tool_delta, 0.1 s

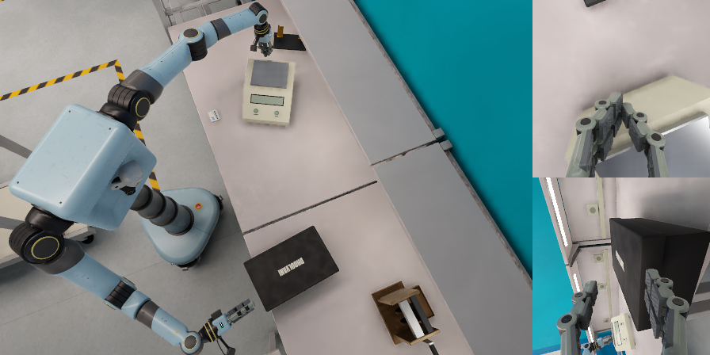R -64 1145 -114, 84 22 50, -19 98 -11, 57. L 0 1167 1016, 18 98 -1, 86 -16 -48, 0. Camera 2103, -1 95 31, 100 1 0

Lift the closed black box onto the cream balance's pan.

R500522504500500500500 L498496522
